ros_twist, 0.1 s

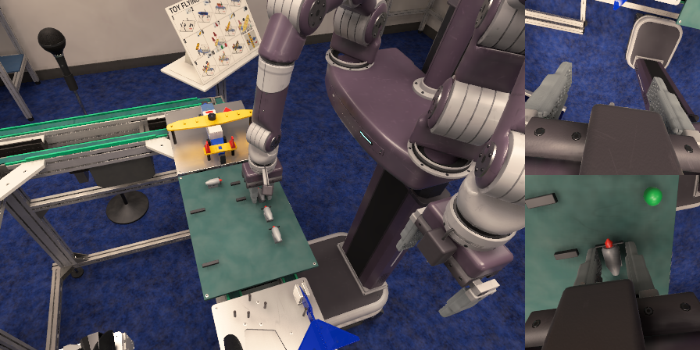R 363 -13 953, 0 -1 -100, -100 1 0, 32. L 252 400 1234, 0 0 -100, 0 -100 0, 94. Base. Camera 563 522 1685, -23 -62 -75, -95 32 3

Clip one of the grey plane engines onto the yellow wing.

right_twist: {linear: {x: 0.000, y: 0.000, z: 0.000}, angular: {x: 0.00, y: 0.00, z: 0.00}}
right_gripper: {position: 0.018}
left_twist: {linear: {x: 0.000, y: 0.000, z: 0.000}, angular: {x: 0.00, y: 0.00, z: 0.00}}
left_gripper: {position: 0.094}
cmd_vel: {linear: {x: 0.000, y: 0.000}, angular: {z: 0.00}}
